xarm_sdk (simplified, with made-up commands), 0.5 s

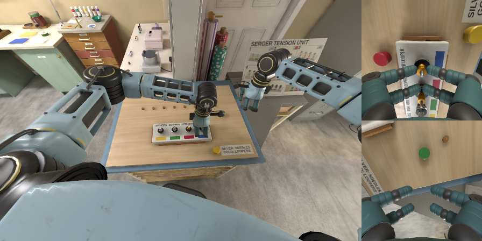R 563 -174 116, 0 0 -100, 100 8 0, 28, tips 19 -22 109, 19 22 109, -19 22 109, -19 -21 109. L 418 11 54, 0 0 -100, -95 -32 0, 13, tips 19 14 109, 19 -15 109, -19 -9 106, -19 9 106. Base. Head 15 57. Camera 123 18 560, 53 15 -84, 26 -96 0
right.set_servo_cartesian([562.9, -173.6, 115.7, 179.9, 0.1, 94.6])
right.set_gripper_position(212)
right.move_thumb(18.6, -22.0, 109.2)
right.move_index(18.6, 22.1, 109.2)
right.move_middle(-18.6, 22.1, 108.9)
right.move_ring(-18.6, -21.4, 108.7)
left.set_servo_cartesian([418.1, 11.4, 53.8, -179.9, -0.1, -71.1])
left.set_gripper_position(97)
left.move_thumb(18.6, 14.4, 109.3)
left.move_index(18.6, -14.6, 109.1)
left.move_middle(-18.6, -8.7, 106.2)
left.move_ring(-18.6, 8.6, 106.1)
base.move(0.0, 0.0, 0.0)
head.move(15.2, 56.6)

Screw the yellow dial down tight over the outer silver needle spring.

right.set_gripper_position(213)
right.move_thumb(18.6, -21.6, 109.1)
right.move_index(18.6, 22.2, 109.1)
right.move_middle(-18.6, 21.3, 108.5)
right.move_ring(-18.6, -20.8, 108.5)
left.set_servo_cartesian([408.0, -3.1, 96.6, -179.7, -0.1, -54.2])
left.set_gripper_position(186)
left.move_thumb(18.6, 21.4, 108.7)
left.move_index(18.6, -20.0, 109.0)
left.move_middle(-18.6, -19.4, 108.4)
left.move_ring(-18.6, 19.4, 108.7)
